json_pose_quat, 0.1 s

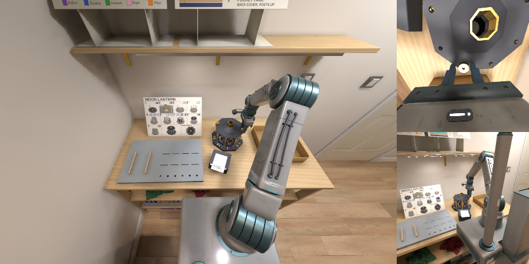R 602 -158 154, -1 0 -100, 100 0 -1, 34. Base. Head -1 49. Camera 2 150 812, 66 -1 -75, -1 -100 0
{"arm": {"position": [0.602, -0.158, 0.154], "rotation": [0.001, -0.706, -0.709, 0.003], "gripper": 0.034}, "base": [0.000, 0.000, 0.000], "head": [-0.010, 0.850]}

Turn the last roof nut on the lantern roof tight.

{"arm": {"position": [0.601, -0.159, 0.154], "rotation": [0.004, -0.506, -0.863, 0.000]}, "head": [-0.010, 0.849]}
